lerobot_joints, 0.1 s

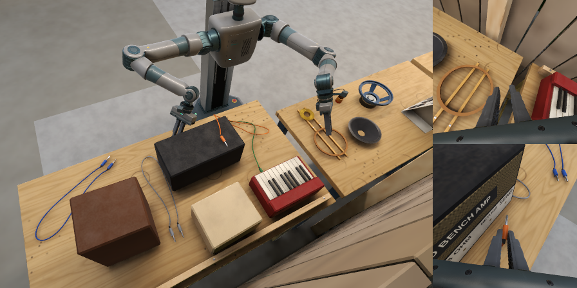R joints -30 103 24 125 -119 86 105, 503 -598 51, 29 -50 -82, -87 -50 0, 13. L joints 94 15 -75 70 -124 86 89, 867 95 181, 61 6 -79, 51 -79 34, 22. Torso joints 595. Base. Camera 1221 -817 1168, -45 30 -84, 46 89 8
{"right_j1.pos": -29.9, "right_j2.pos": 102.9, "right_j3.pos": 23.9, "right_j4.pos": 124.5, "right_j5.pos": -119.2, "right_j6.pos": 86.0, "right_j7.pos": 105.1, "right_grip.pos": 10, "left_j1.pos": 94.3, "left_j2.pos": 15.5, "left_j3.pos": -74.5, "left_j4.pos": 69.6, "left_j5.pos": -124.4, "left_j6.pos": 86.2, "left_j7.pos": 89.3, "left_grip.pos": 18, "t1.pos": 595.2, "forward.pos": 0.0, "left.pos": 0.0, "turn_left.pos": 0.0}

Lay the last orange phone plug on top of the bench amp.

{"right_j1.pos": -28.6, "right_j2.pos": 102.5, "right_j3.pos": 24.1, "right_j4.pos": 124.7, "right_j5.pos": -118.6, "right_j6.pos": 87.0, "right_j7.pos": 104.2, "right_grip.pos": 0, "left_j1.pos": 94.3, "left_j2.pos": 15.5, "left_j3.pos": -74.5, "left_j4.pos": 69.6, "left_j5.pos": -124.4, "left_j6.pos": 86.3, "left_j7.pos": 89.4, "left_grip.pos": 18, "t1.pos": 595.2, "forward.pos": 0.0, "left.pos": -0.2, "turn_left.pos": 0.0}
